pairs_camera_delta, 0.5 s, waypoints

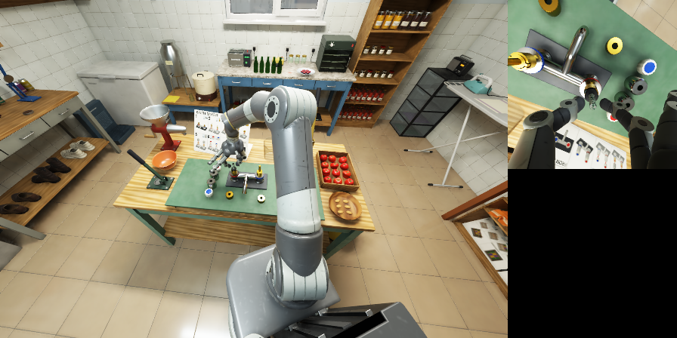R -116 -29 955, -7 67 74, -94 20 -27, 25, tips 0 -25 176, 30 125 157, 0 23 178, -30 125 157. Base. Head -19 49. Camera 896, 0 -66 -75

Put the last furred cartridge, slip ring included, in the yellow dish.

position x=+0 y=+0 z=+0 grip=-14 thumb thumb_x=+0 thumb_y=+8 thumb_z=+0 index index_x=+0 index_y=-1 index_z=+1 middle middle_x=+0 middle_y=-7 middle_z=+0 ring ring_x=+0 ring_y=+0 ring_z=+0 | base forward=+0 left=+0 turn_left=+0.0 | head pan=+0.1 tilt=+0.1
